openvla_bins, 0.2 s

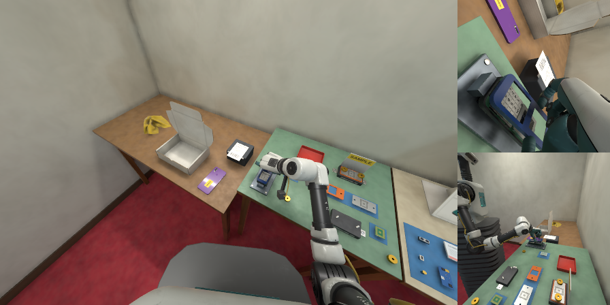R 187 76 708, 27 25 93, -85 -39 35, 25, tips 17 20 106, 18 77 108, 6 45 63, -10 42 56, -22 41 51. Base. Camera 629, 0 -66 -75

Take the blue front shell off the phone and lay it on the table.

128 123 122 128 128 128 26 128 128 128 128 128 128 128 128 128 128 128 128 128 128 128 128 128 128
